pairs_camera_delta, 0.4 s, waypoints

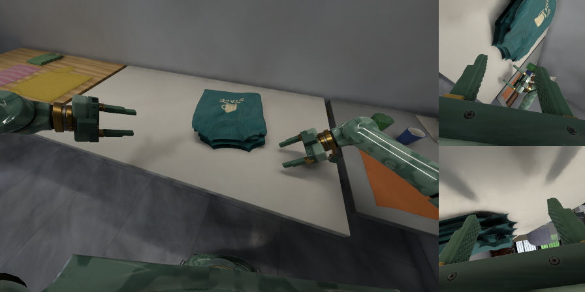R 244 31 547, -74 35 57, -12 77 -63, 84. L -270 -70 441, 75 -2 66, 36 -83 -43, 59. Base. Camera 487, 0 -62 -78

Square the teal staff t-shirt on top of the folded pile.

R: position x=-4 y=+4 z=-7 rotation rx=+0.1 ry=+2.8 rz=+2.8 grip=+3 | L: position x=+0 y=+1 z=-1 rotation rx=+0.2 ry=+0.2 rz=+0.1 | base forward=+0 left=+0 turn_left=+0.0
